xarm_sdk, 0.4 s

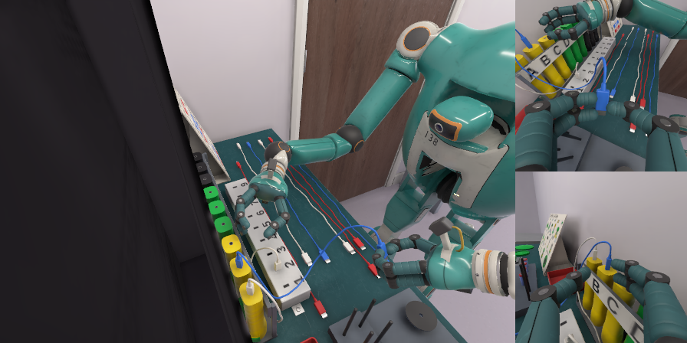R 669 -43 206, 67 74 -5, 74 -65 18, 30, tips 0 -24 146, 12 22 147, -12 25 146. L 487 111 183, 28 -78 -57, -96 -26 -12, 10, tips 0 15 129, 12 -12 131, -12 -11 130. Base. Camera 808 253 633, -34 -68 -65, -88 47 -4
right.set_servo_cartesian([668.8, -43.3, 206.5, 106.6, -79.4, 121.7])
right.set_gripper_position(202)
right.move_thumb(0.0, -23.5, 145.6)
right.move_index(11.5, 22.0, 146.5)
right.move_middle(-11.5, 24.9, 146.3)
left.set_servo_cartesian([486.6, 111.5, 182.5, -167.5, -54.6, -85.1])
left.set_gripper_position(66)
left.move_thumb(0.0, 15.0, 129.0)
left.move_index(11.5, -12.5, 130.6)
left.move_middle(-11.5, -11.1, 130.1)
base.move(0.0, 0.0, 0.0)

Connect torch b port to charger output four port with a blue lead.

right.set_servo_cartesian([623.8, -58.2, 228.5, 117.3, -53.4, 129.8])
right.set_gripper_position(215)
right.move_thumb(0.0, -25.0, 145.5)
right.move_index(11.5, 23.8, 146.5)
right.move_middle(-11.5, 24.7, 146.8)
left.set_servo_cartesian([498.7, 65.9, 178.1, -165.4, -63.0, -82.9])
left.set_gripper_position(0)
left.move_thumb(0.0, 6.6, 124.6)
left.move_index(11.5, -4.3, 126.7)
left.move_middle(-11.5, -4.6, 127.0)
base.move(-0.2, -0.1, 0.0)
